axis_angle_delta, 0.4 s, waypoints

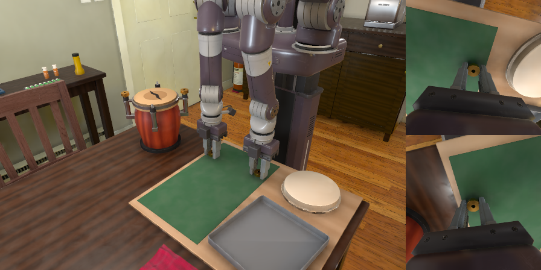R 322 15 26, 1 0 -100, -12 99 0, 27. L 294 198 28, -1 0 -100, -12 99 0, 28. Base. Camera 893 633 597, -56 -65 -51, -75 66 -3

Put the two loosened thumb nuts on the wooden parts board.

right position: 0.0 0.0 -0.1; rotation: -0.86 -0.52 0.01 0.1; gripper: 0.0
left position: 0.1 -0.2 0.0; gripper: 0.0
base: 0.0 0.0 0.0
